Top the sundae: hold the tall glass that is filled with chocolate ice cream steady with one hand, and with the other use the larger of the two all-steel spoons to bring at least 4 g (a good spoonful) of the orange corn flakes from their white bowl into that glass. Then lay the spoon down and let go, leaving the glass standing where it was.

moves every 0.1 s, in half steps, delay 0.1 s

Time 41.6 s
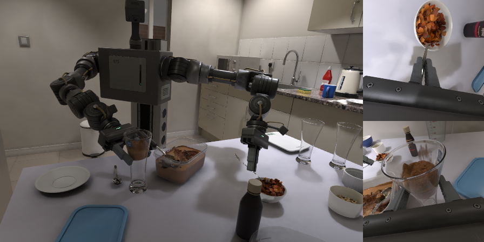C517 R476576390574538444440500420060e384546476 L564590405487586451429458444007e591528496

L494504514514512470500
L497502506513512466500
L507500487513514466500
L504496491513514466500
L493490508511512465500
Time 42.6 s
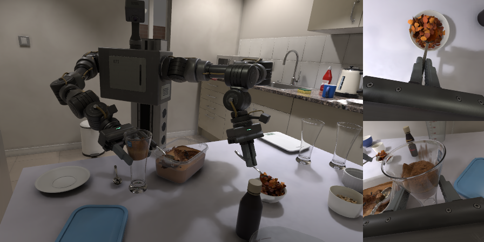C517 R476576390574538444439500420060e384546476 L563585404527590465410510457007e581515474

L501494502e495486496
hold
hold
hold
L500500500499500498500
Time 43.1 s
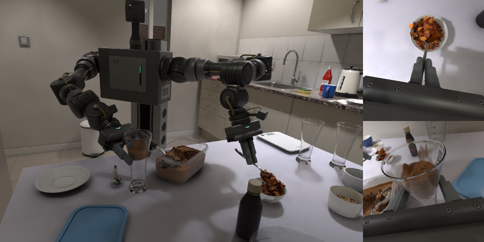C517 R476576390574538444439500420060e384546476 L563583404530589465411513457007e580512473

hold
L495492498500502500500
L487480493
L475458486498506501500e488466490
L459432479498508501500e477440483
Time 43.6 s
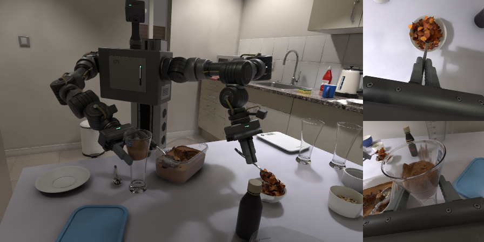C517 R476576390574538444439500420060e384546476 L563582403530589464410513458007e580511472

L447410472499510503500e469424480
L440400468499510503500e461420478
L437402470499512503500e457422480
L430404474499514503500e455422483
L416416483499518503500
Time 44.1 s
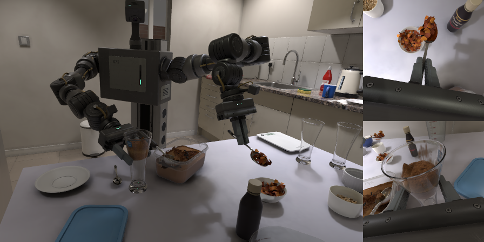C517 R476576390574538444439500420060e384546476 L550562397525589461407511465007e572494467

L401430493497522504500
L388450507498524505500
L383468519498526505500
L383488531498526505500e468470487
L381500536498526505500e466472487
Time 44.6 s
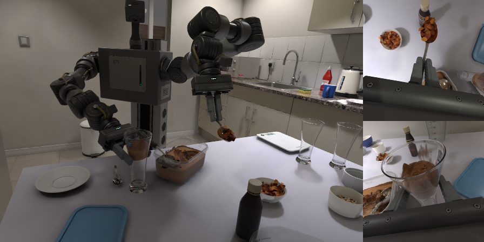C517 R476576390574538444439500420060e384546476 L526546396515589456402508482007e562481463

L381506540498526508500e462474484
L381508540499526507500e460478480
L384508541499526507500e455478479
L382510542498528505500e447478476
L389506538501524511500e452484478
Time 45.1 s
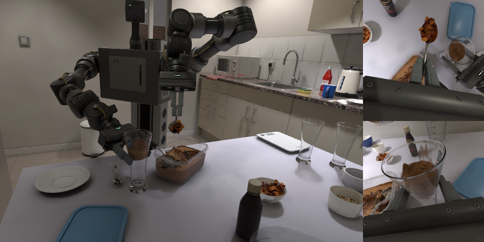C517 R476576390574538444439500420060e384546476 L498547405501588453400503504007e552475459

L401502532512514518500e473494483
L430494517526500532500e502514492
L463488504539488540500e535532502
L486482491548478547500e553544506
L498478488551474550500e550548505
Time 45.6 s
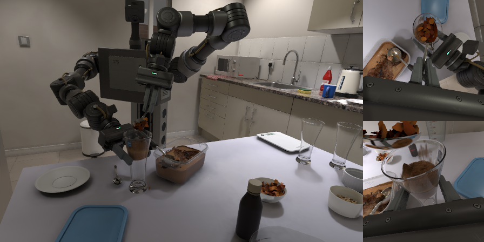C517 R476576390574538444440500420060e384546476 L477547411481592466402484510007e547475455

L495478487550470551500e545548503
L494478489544466549500
L493482490539458547500
L493484490535452545500
L493486490532448544500
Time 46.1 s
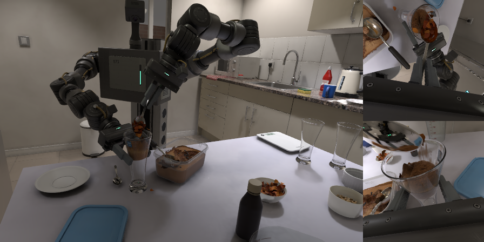C517 R476576390574538444439500420060e384546476 L476542408448585492419448472007e559487457

L493486490532448544500
L494488489531448545500
L494488489532448544500
L495486487532448544500
L495486487531448542500
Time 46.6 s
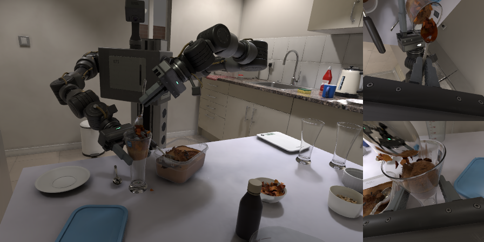C517 R476576390574538444439500420060e384546476 L474539406425564484464439429007e571502463

L498490488523454535500
L501494493515466524500
L500496496508476516500
L498498496507482512500
L498500496506484511500
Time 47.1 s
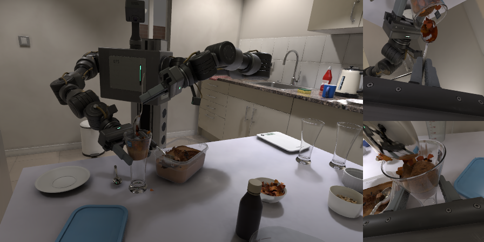C517 R476576390574538444439500420060e384546476 L474536403419547467506449414007e577510469

L501500497504488507500
hold
hold
L498500501500500500500
hold
